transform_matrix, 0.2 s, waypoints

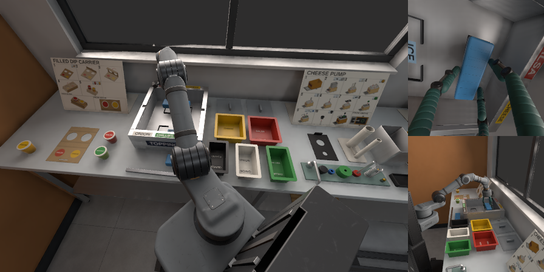R 684 -285 77, 12 -13 -98, 97 22 9, 82. Base. Head -42 52. Camera -3 117 740, 46 -41 -79, -67 -74 0
matrix: -0.200 0.972 0.122 0.684 0.968 0.215 -0.128 -0.285 -0.150 0.093 -0.984 0.077; gripper: 0.082
base: 0.000 0.000 0.000
head: -0.734 0.903

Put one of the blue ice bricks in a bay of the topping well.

matrix: -0.206 0.969 0.134 0.688 0.965 0.225 -0.138 -0.291 -0.164 0.101 -0.981 0.057; gripper: 0.073
base: 0.000 0.000 -0.001
head: -0.736 0.904
